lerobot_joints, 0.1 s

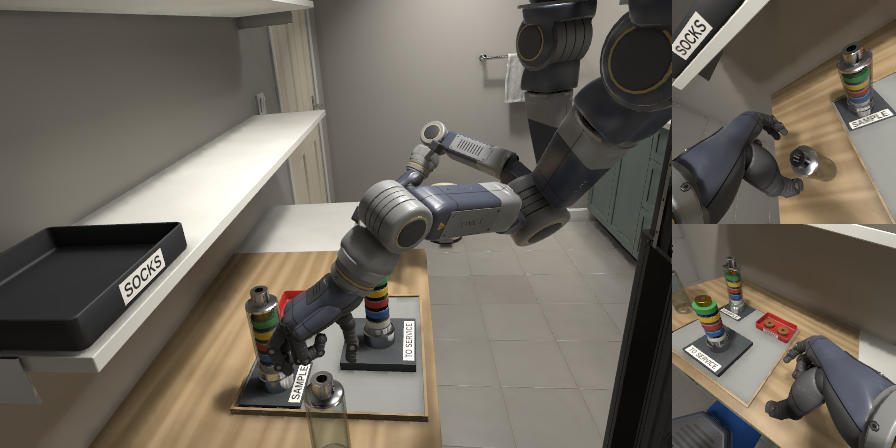R joints 61 0 -20 102 43 -93 -37, 378 -265 180, -8 42 -91, 98 20 0, 45, tips 15 6 125, 15 87 125, 6 44 74, -10 40 66, -21 39 59. L joints -57 38 89 106 -20 -72 -31, 484 258 218, 0 -1 -100, -98 -22 0, 72, tips 15 -3 124, 24 -90 126, 6 -90 125, -10 -40 66, -21 -39 59. Torso joints 756. Base. Camera 346 735 632, 18 -90 -40, -98 -15 -10
{"right_j1.pos": 60.7, "right_j2.pos": 0.4, "right_j3.pos": -20.0, "right_j4.pos": 102.3, "right_j5.pos": 43.5, "right_j6.pos": -93.1, "right_j7.pos": -37.4, "right_grip.pos": 46, "right_thumb_x.pos": 15.2, "right_thumb_y.pos": 5.7, "right_thumb_z.pos": 124.5, "right_index_x.pos": 15.3, "right_index_y.pos": 86.8, "right_index_z.pos": 125.3, "right_middle_x.pos": 6.3, "right_middle_y.pos": 43.5, "right_middle_z.pos": 74.2, "right_ring_x.pos": -9.9, "right_ring_y.pos": 39.9, "right_ring_z.pos": 65.7, "right_little_x.pos": -21.3, "right_little_y.pos": 38.5, "right_little_z.pos": 59.0, "left_j1.pos": -56.5, "left_j2.pos": 38.1, "left_j3.pos": 88.7, "left_j4.pos": 106.4, "left_j5.pos": -20.5, "left_j6.pos": -71.7, "left_j7.pos": -30.7, "left_grip.pos": 75, "left_thumb_x.pos": 15.2, "left_thumb_y.pos": -3.1, "left_thumb_z.pos": 124.1, "left_index_x.pos": 23.7, "left_index_y.pos": -90.2, "left_index_z.pos": 125.6, "left_middle_x.pos": 6.3, "left_middle_y.pos": -90.3, "left_middle_z.pos": 124.9, "left_ring_x.pos": -9.6, "left_ring_y.pos": -40.5, "left_ring_z.pos": 65.8, "left_little_x.pos": -21.0, "left_little_y.pos": -39.0, "left_little_z.pos": 59.4, "t1.pos": 755.8, "forward.pos": 0.0, "left.pos": 0.0, "turn_left.pos": 0.0}

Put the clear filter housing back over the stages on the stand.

{"right_j1.pos": 60.7, "right_j2.pos": 0.4, "right_j3.pos": -20.0, "right_j4.pos": 102.3, "right_j5.pos": 43.5, "right_j6.pos": -93.2, "right_j7.pos": -37.4, "right_grip.pos": 46, "right_thumb_x.pos": 15.7, "right_thumb_y.pos": 5.3, "right_thumb_z.pos": 124.5, "right_index_x.pos": 15.3, "right_index_y.pos": 87.0, "right_index_z.pos": 125.3, "right_middle_x.pos": 6.3, "right_middle_y.pos": 43.6, "right_middle_z.pos": 73.8, "right_ring_x.pos": -9.9, "right_ring_y.pos": 39.8, "right_ring_z.pos": 65.7, "right_little_x.pos": -20.8, "right_little_y.pos": 38.6, "right_little_z.pos": 58.9, "left_j1.pos": -58.8, "left_j2.pos": 35.6, "left_j3.pos": 91.6, "left_j4.pos": 103.4, "left_j5.pos": -18.2, "left_j6.pos": -67.3, "left_j7.pos": -29.6, "left_grip.pos": 75, "left_thumb_x.pos": 15.3, "left_thumb_y.pos": -3.2, "left_thumb_z.pos": 124.2, "left_index_x.pos": 24.2, "left_index_y.pos": -90.7, "left_index_z.pos": 125.4, "left_middle_x.pos": 6.2, "left_middle_y.pos": -90.5, "left_middle_z.pos": 125.0, "left_ring_x.pos": -9.7, "left_ring_y.pos": -40.4, "left_ring_z.pos": 65.7, "left_little_x.pos": -21.2, "left_little_y.pos": -39.1, "left_little_z.pos": 59.3, "t1.pos": 755.8, "forward.pos": 0.1, "left.pos": 0.0, "turn_left.pos": 0.0}
